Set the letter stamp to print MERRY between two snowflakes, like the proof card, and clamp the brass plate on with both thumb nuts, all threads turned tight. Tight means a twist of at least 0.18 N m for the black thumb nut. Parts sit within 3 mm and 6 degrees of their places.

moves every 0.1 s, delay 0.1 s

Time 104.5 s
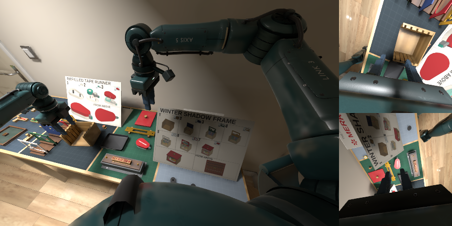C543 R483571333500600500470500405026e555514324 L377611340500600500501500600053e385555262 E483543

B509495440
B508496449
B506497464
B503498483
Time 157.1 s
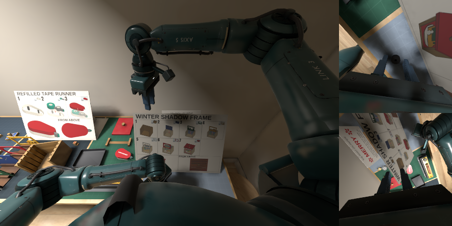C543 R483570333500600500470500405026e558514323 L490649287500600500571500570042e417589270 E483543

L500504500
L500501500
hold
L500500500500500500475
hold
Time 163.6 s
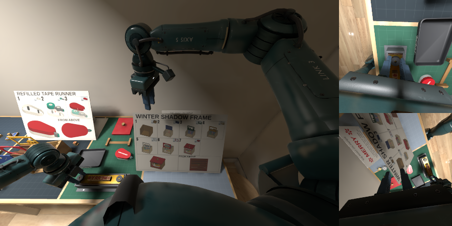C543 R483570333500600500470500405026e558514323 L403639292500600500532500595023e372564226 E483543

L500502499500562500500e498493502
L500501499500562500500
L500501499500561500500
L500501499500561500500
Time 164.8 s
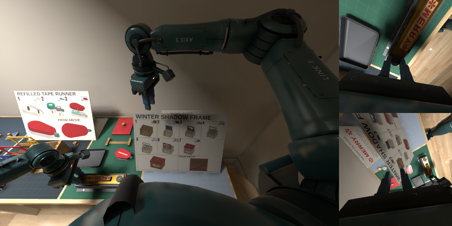C543 R483570333500600500470500405026e558514323 L403639292500600500525500403023e371559229 E483543

L499501501500561501500
L499501501500561501500e499495503
L499501501500560500500
L499501501500560500500
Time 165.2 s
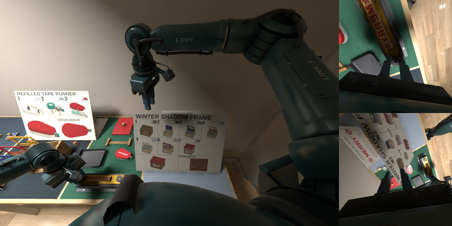C543 R483570333500600500470500405026e558514323 L403639292500600500433500426023e371558230 E483543

L500501501501561500500
L500501500501561500500
L500501500500557500500e500495504
L500501500500536500500
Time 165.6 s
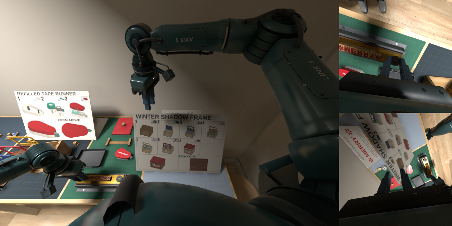C543 R483570333500600500470500405026e558514323 L403639292500600500400500505023e370557230 E483543

L500501500500514500500
hold
hold
L500501500501499500510
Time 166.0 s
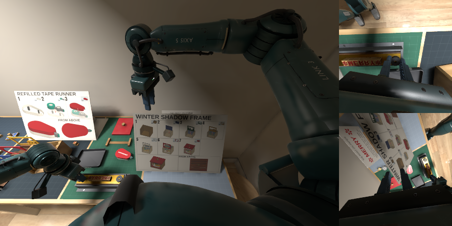C543 R483571333500600500470500405026e558514323 L403639292500600500404500527023e370556231 E483543

L500501500501499500508
L500501500500500500500
hold
hold
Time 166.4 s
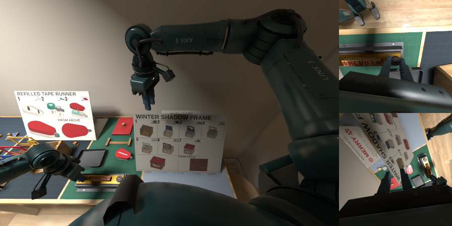C543 R483571333500600500470500405026e558514323 L403639292500600500404500527027e370556231 E483543

hold
L500500501500495500500
L500499501500476500500
L500499500500455500500
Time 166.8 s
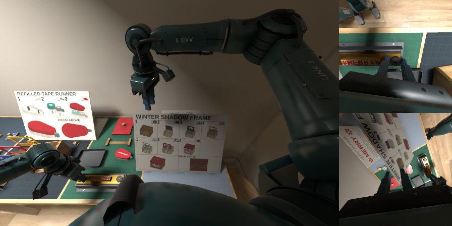C543 R483571333500600500470500405026e558514323 L403640292500600500402500521031e370556231 E483543

L500499499500444500500
L500500499500442500500
L499500500500442500500
L499500500500442500500e500501499
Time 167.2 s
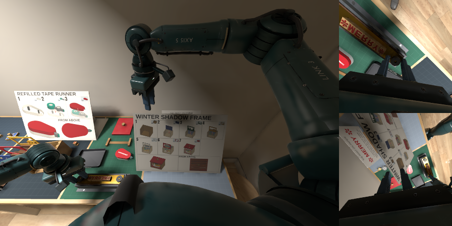C543 R483571333500600500470500405026e558514323 L403639292500600500417500444031e370557230 E483543

L500500500500442500500
L501500500500443500500
L500501500500443500500
L500500500500442500500
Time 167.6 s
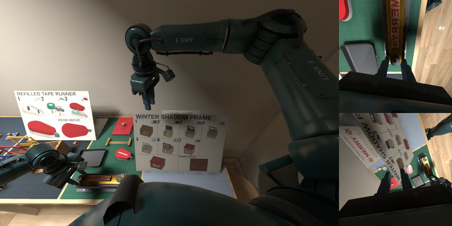C543 R483571333500600500470500405026e558514323 L403639292500600500486500401031e371558229 E483543

L500500500500441500500
L500500499500442500500e500501499
L500500500500443500500
L500500500500442499500
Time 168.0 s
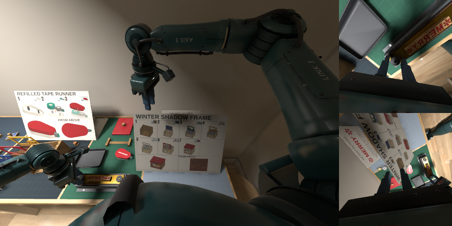C543 R483571333500600500470500405026e558514323 L403639292500600500565500424031e371560228 E483543

L501500500500442499500
L500500500500442500500
L501500500500442500500
L501500500500442500500e500501499
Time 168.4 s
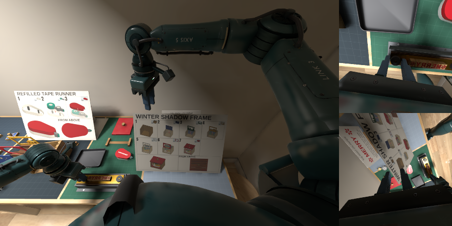C543 R483570333500600500470500405026e558514323 L403639292500600501599500488031e371561227 E483543

L500500500500442500500
L500500500500442500500
L500501500500442499500
L500500501500442499500
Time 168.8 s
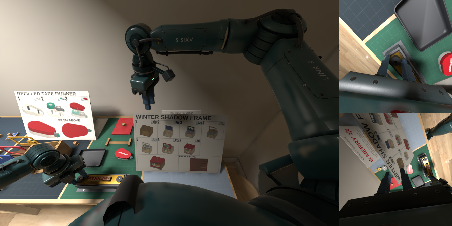C543 R483571333500600500470500405026e558514323 L403639292500600500568500574031e372563227 E483543

L500500500500442500500
L500500500500442500500e501503499
L500500500500442500500
L500500501500446500488
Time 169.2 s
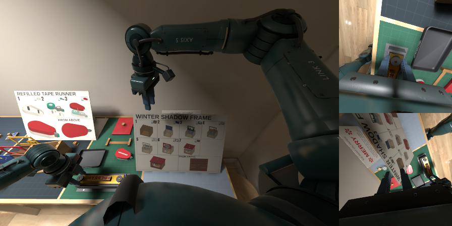C543 R483571333500600500470500405026e558514323 L403639292500600500489500599031e372565226 E483543

L500500500500466500500
L500500500500487500500
hold
L500500500500504500500
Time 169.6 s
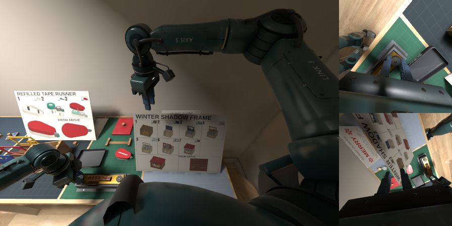C543 R483571333500600500470500405026e558514323 L403639292500600500450500587023e373566226 E483543

L500500500500524500494
L500500500500545500500e498494502
L500500500500556500500
L500500500500557500500
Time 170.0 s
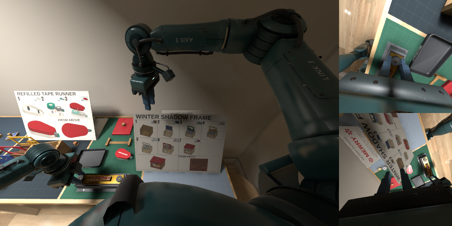C543 R483571333500600500470500405026e558514323 L403639292500600500492500600023e372565226 E483543

L500500500500558500500
L500500499500558500500
L500500499500558500500
L500500500500558500500e498493503
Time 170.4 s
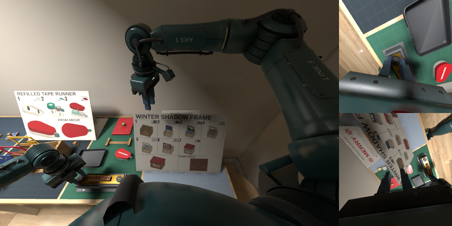C543 R483571333500600500470500405026e558514323 L403639292500600500569499573023e372564227 E483543

L500500500500558500500
L500500500500558500500
L500500500500558500500
L500500500501558500500
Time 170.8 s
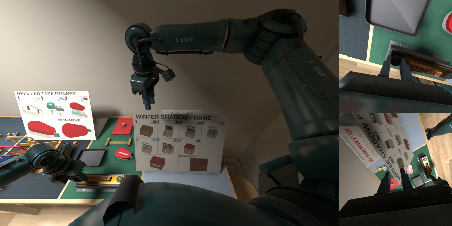C543 R483570333500600500470500405026e558514323 L403639292500600500600500497023e371561228 E483543

L500500500501558500500
L500500500500559500500
L500500500500558500500e499494504
L500500500500558500500
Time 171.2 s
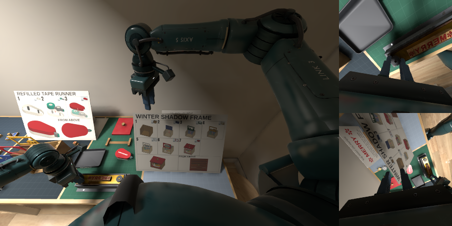C543 R483570333500600500470500405026e558514323 L403639292500600500564500423023e371560228 E483543

L500500500500558500500
L500500501500558500500
L500500501501558500500
L500500501501558500500
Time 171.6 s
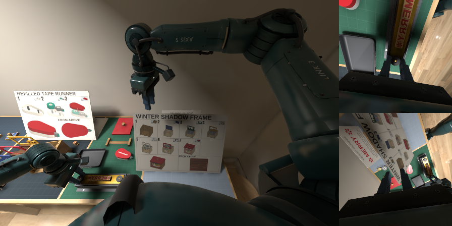C543 R483570333500600500470500405026e558514323 L403639292500600500484500401023e371559229 E483543

L500500500500558500500
L500500500500558500500e499494502
L500500500500558500500
L500500500500558500500
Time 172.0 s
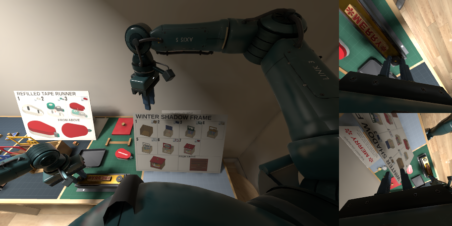C543 R483570333500600500470500405026e558514323 L403639292500600500422500438023e371557230 E483543

L500500500500558500500
L500500500500554500500
L500500500500535500500
hold
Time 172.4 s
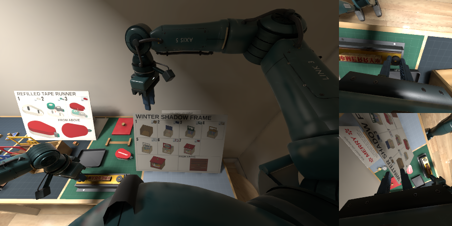C543 R483571333500600500470500405026e558514323 L403639292500600500402500522023e370556231 E483543

hold
hold
L500500500500500500510
L500500500500500500508
hold
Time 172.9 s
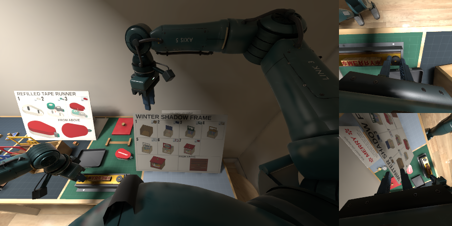C543 R483571333500600500470500405026e558514323 L403639292500600500404500527027e370556231 E483543

hold
L500500500500487500500
L500500500500465500500
L500500500500448500500e500500500
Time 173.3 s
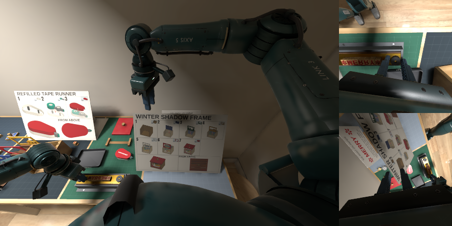C543 R483571333500600500470500405026e558514323 L403639292500600500403500525031e370556231 E483543

L499500500500443500500
L499500500500442500500
L500500499500442500500
L500500500500442500500
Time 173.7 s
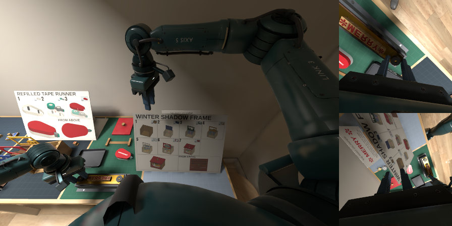C543 R483571333500600500470500405026e558514323 L403639292500600500417500445031e371557230 E483543

L500500500500442500500
L500500500500442500500
L500500499500442500500e500500500
L500500499500443500500
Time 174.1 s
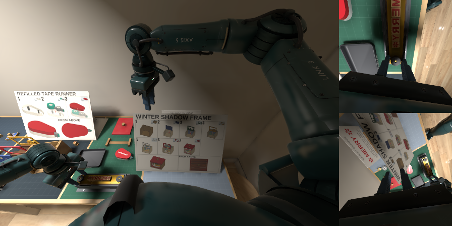C543 R483571333500600500470500405026e558514323 L403639292500600500487500401031e371559229 E483543

L500500500500442500500
L501500500500442500500
L501500500500442500500
L501500500500443499500
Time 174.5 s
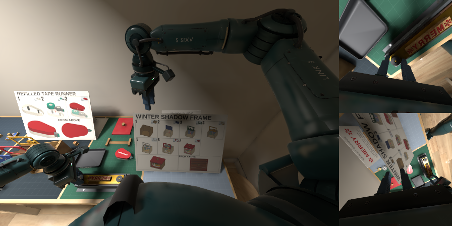C543 R483570333500600500470500405026e558514323 L403639292500600500565500424031e371560228 E483543

L500500500500442500500
L499500500500442500500e500501499
L500501500500442500500
L500500500500441500500
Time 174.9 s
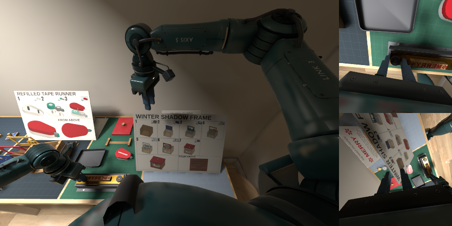C543 R483570333500600500470500405026e558514323 L403639292500600500600500498031e371561228 E483543

L501500500500442500500
L501500500500442500500
L500500500500442500500
L500500500500442500500e500501499
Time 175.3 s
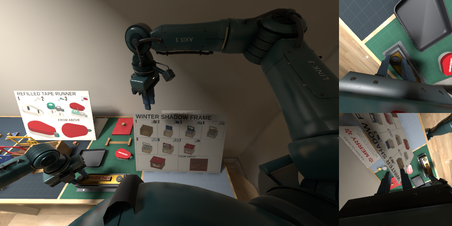C543 R483570333500600500470500405026e558514323 L403639292500600500568500574031e372563227 E483543

L500500501501442500500
L500500501501442500500
L500500500500442499500
L500500500500455499488
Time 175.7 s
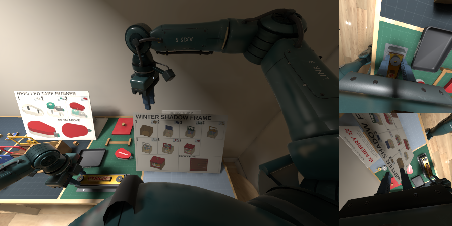C543 R483570333500600500470500405026e558514323 L403639292500600501500499600031e372565226 E483543

L500500500500477500500
L500500500
hold
L500500500500513500500
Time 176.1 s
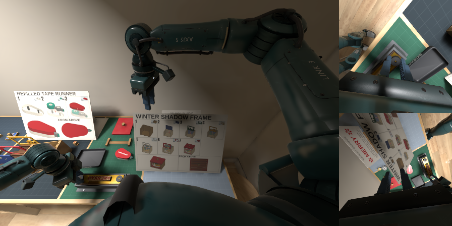C543 R483570333500600500470500405026e558514323 L403639292500600501450499587023e372566226 E483543

L500500500500535500494
L500500500500552500500e498493502
L500500500500557500500
L500500500500558500500
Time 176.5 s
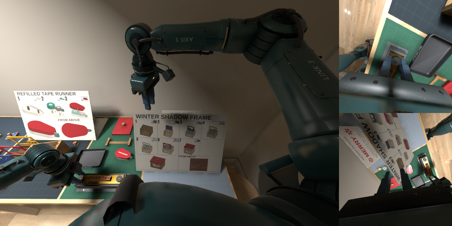C543 R483570333500600500470500405026e558514323 L403639292500600501481499598023e372565226 E483543

L500500499500558500500
L500500499500558501500
L500500499500558501500
L500500500500558500500
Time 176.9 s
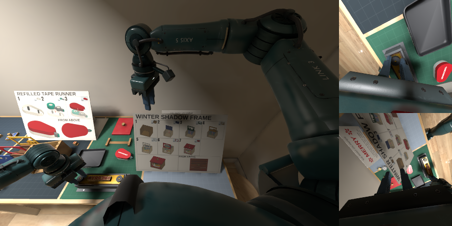C543 R483571333500600500470500405026e558514323 L403639292500600500569499572023e372563227 E483543

L500500500500558500500e499495503
L500500500500558500500
L500500500500558500500
L500500500500558500500
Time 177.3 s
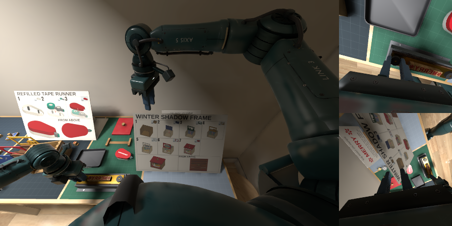C543 R483571333500600500470500405026e558514323 L403639292500600500600500496023e371561227 E483543

L500500500500558500500
L500500501500558500500e499495503
L500500501501558500500
L500500500501558500500
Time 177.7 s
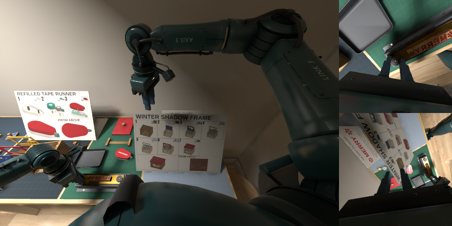C543 R483571333500600500470500405026e558514323 L403640292500600500563500423023e371560228 E483543

L500500500500558500500
L500500500500558500500
L500500500500558500500e499494503
L500500500501557500500
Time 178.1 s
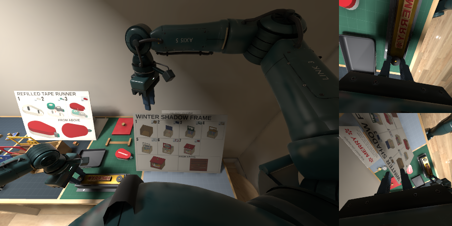C543 R483571333500600500470500405026e558514323 L403640292500600500484500401023e371559229 E483543

L500500501501557500500
L500500501500558500500
L500500501500559500500
L500500501500558500500
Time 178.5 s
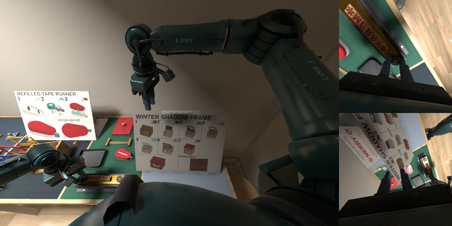C543 R483571333500600500470500405026e558514323 L403640292500600500416500446023e371557230 E483543

L500500500500558500500
L500500500501545500500e499495501
L500500500500523500500
hold
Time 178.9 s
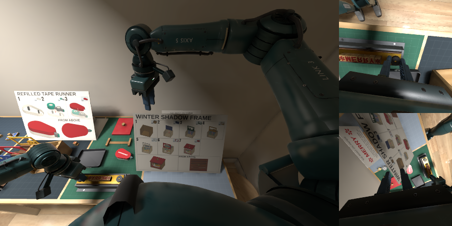C543 R483571333500600500470500405026e558514323 L403640292500600500402500521023e370556231 E483543

hold
L500500500501500500510
L500500500500500500508
hold
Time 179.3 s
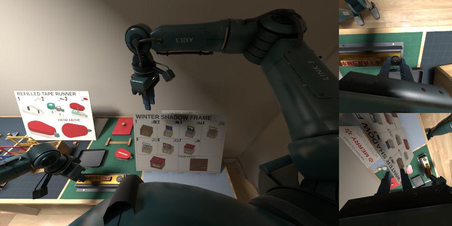C543 R483571333500600500470500405026e558514323 L403640292500600500404500527029e370556231 E483543

hold
L500500500500496500500
L500500500501476500500
L500500500500455500500
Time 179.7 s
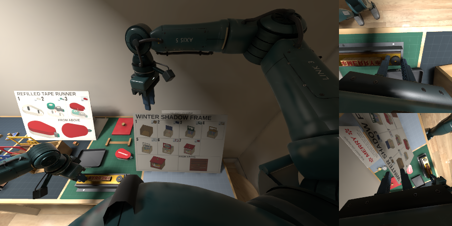C543 R483571333500600500470500405026e558514323 L403640292500600500403500525031e370556231 E483543

L500500499500445499500
L500500500500443500500
L499500500500442500500
L500500500500442500500e500501499
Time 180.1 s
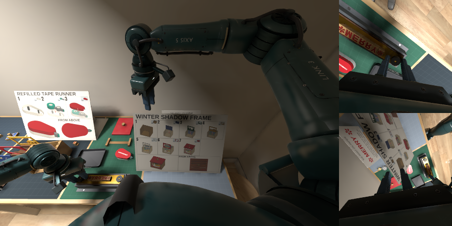C543 R483571333500600500470500405026e558514323 L403640292500600500411500454031e371557230 E483543

L499500499500441500500
L500500500500442500500
L500501499500443500500
L500500500500443500500
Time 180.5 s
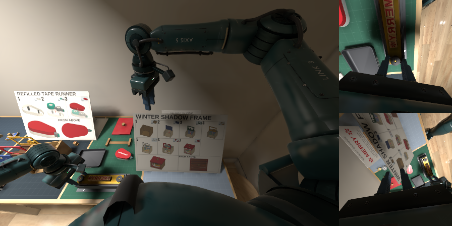C543 R483571333500600500470500405026e558514323 L403640292500600500476500403031e371559229 E483543

L500500500500442500500e500501499
L501500500500442500500
L501500500500442499500
L501500499500442499500
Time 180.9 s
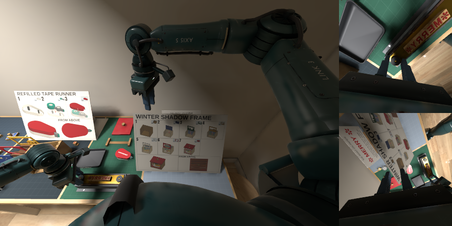C543 R483571333500600500470500405026e558514323 L403640292500600500547500412031e371560229 E483543

L499500500500442500500
L500500500500442500500
L500500500500442500500e500502499
L501500500500442500500
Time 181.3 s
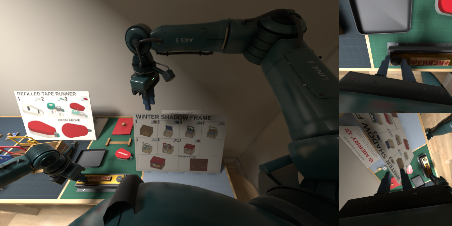C543 R483571333500600500470500405026e558514323 L403640292500600501599500488031e371562227 E483543

L500500500500441500500
L500500500500442499500
L500500500500442499500
L500500500500442500500e501502500
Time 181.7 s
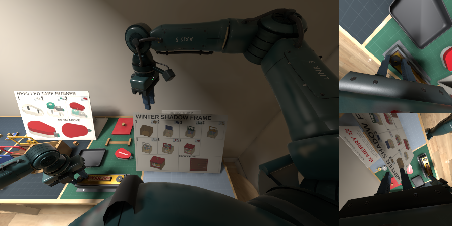C543 R483570333500600500470500405026e558514323 L403639292500600500582500558031e372563227 E483543

L500500500500442500500
L500500501500442500500
L500501500500442500500
L500500500500446500488
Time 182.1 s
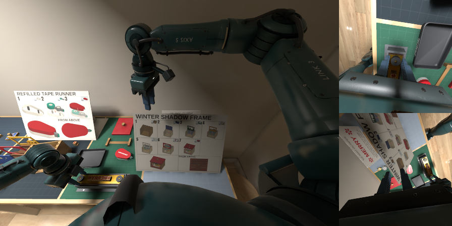C543 R483570333500600500470500405026e558514323 L403639292500600500500500600031e372565226 E483543

L501500500500466500500
L501500501500487500500
hold
L500501500500504500500
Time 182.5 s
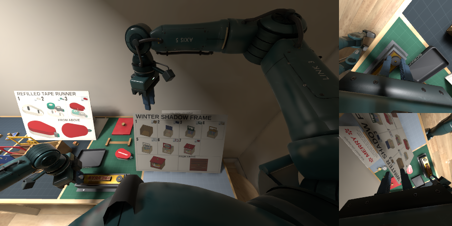C543 R483570333500600500470500405026e558514323 L403639292500600500451500587024e373566226 E483543

L500501500500523500494e498495501
L500501500500545500500
L500501499500556500500
L500501499500558500500
